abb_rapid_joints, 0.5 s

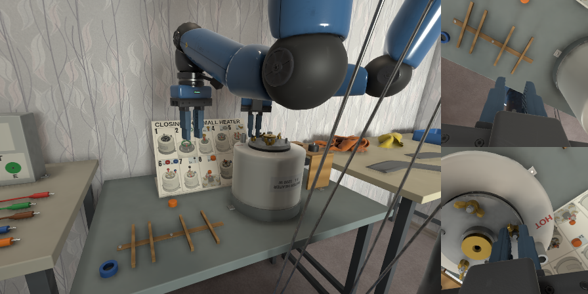R joints -38 11 94 0 -105 -115, 410 46 256, 0 0 -100, 45 89 0, 13. L joints 12 -11 123 0 -112 6, 347 273 280, 0 0 -100, 31 -95 0, 26. Torso joints 839. Base. Camera -169 406 394, 89 -37 -27, -38 -93 2
T_ROB_R: MoveAbsJ [-38.5,10.7,94.2,-0.1,-104.7,-114.8], vmax, fine, tool0;
T_ROB_R: g_MoveTo 13.5;
T_ROB_L: MoveAbsJ [12.2,-11.3,123.0,0.2,-111.8,5.8], vmax, fine, tool0;
T_ROB_L: g_MoveTo 25.9;
Set_torso [838.8];
Set_base [0.0,0.0,0.0];

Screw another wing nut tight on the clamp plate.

T_ROB_R: MoveAbsJ [-38.5,10.7,94.3,-0.2,-104.8,-78.7], vmax, fine, tool0;
T_ROB_R: g_MoveTo 12.5;
T_ROB_L: MoveAbsJ [12.1,-11.4,123.1,0.2,-111.8,5.9], vmax, fine, tool0;
Set_base [0.1,0.1,0.0];
